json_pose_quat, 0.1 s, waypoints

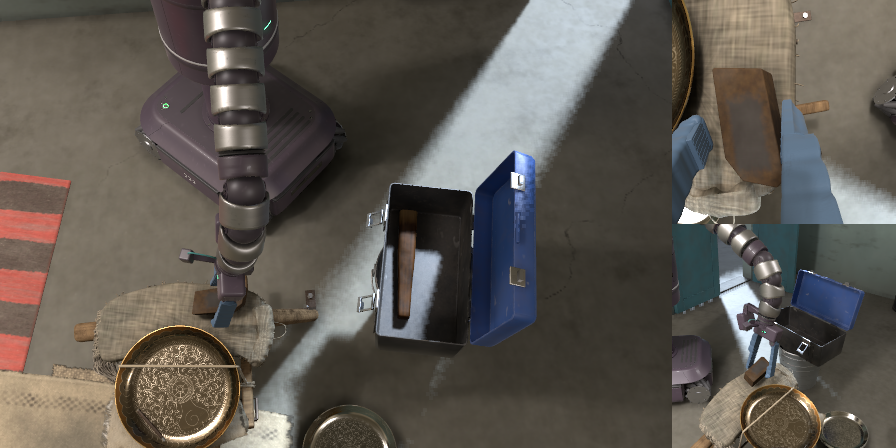R 427 -479 421, -29 -9 -95, -69 71 14, 77. Camera 1014 -798 1938, -28 36 -89, 77 63 1
{"arm": {"position": [0.427, -0.479, 0.421], "rotation": [0.154, 0.384, -0.910, -0.013], "gripper": 0.077}}

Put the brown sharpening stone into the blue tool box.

{"arm": {"position": [0.428, -0.480, 0.417], "rotation": [0.157, 0.384, -0.910, -0.012], "gripper": 0.038}}
